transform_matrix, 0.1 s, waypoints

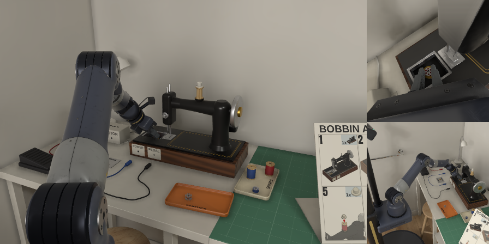R 768 112 61, 57 -31 -76, -48 -88 0, 18. Base. Camera -311 -305 561, 90 25 -36, 26 -96 0
matrix: 0.665 -0.479 0.573 0.768 -0.365 -0.878 -0.311 0.112 0.651 -0.003 -0.759 0.061; gripper: 0.018
base: 0.000 0.000 0.000

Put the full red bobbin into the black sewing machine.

matrix: 0.665 -0.479 0.573 0.768 -0.365 -0.878 -0.311 0.113 0.652 -0.002 -0.758 0.061; gripper: 0.028
base: 0.000 0.001 0.000
